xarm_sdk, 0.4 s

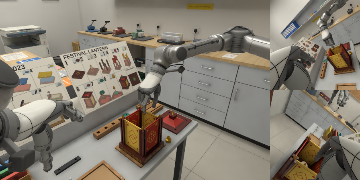R 587 -33 180, 0 4 -100, -2 100 4, 31, tips 13 18 134, 16 84 135, 7 47 80, -11 44 71. L 522 352 304, 17 -29 -94, -48 81 -34, 104, tips 9 10 133, 25 -112 135, 6 -113 135, -11 -113 131. Base. Camera 187 463 584, 63 -64 -45, -72 -69 -2
right.set_servo_cartesian([587.2, -32.7, 180.3, 177.5, -0.1, -178.6])
right.set_gripper_position(253)
right.move_thumb(13.3, 18.2, 133.8)
right.move_index(16.3, 83.7, 135.3)
right.move_middle(6.6, 46.9, 80.0)
right.move_ring(-11.2, 43.9, 71.4)
left.set_servo_cartesian([522.1, 352.3, 303.6, -160.2, 0.0, -149.6])
left.set_gripper_position(850)
left.move_thumb(8.8, 10.0, 133.1)
left.move_index(24.9, -112.4, 134.9)
left.move_middle(6.5, -112.7, 135.3)
left.move_ring(-11.4, -113.2, 131.3)
base.move(0.0, 0.0, 0.0)

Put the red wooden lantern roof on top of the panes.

right.set_servo_cartesian([589.3, -103.0, 188.3, 178.3, -0.2, -179.2])
right.set_gripper_position(259)
right.move_thumb(13.3, 18.5, 134.0)
right.move_index(16.3, 83.6, 135.3)
right.move_middle(6.5, 46.9, 80.2)
right.move_ring(-11.2, 43.9, 71.5)
left.set_servo_cartesian([521.7, 352.0, 303.9, -160.2, 0.0, -149.6])
left.move_thumb(8.8, 9.9, 133.1)
left.move_middle(6.5, -112.6, 135.3)
left.move_ring(-11.4, -113.1, 131.3)
base.move(-0.1, 0.0, 0.0)
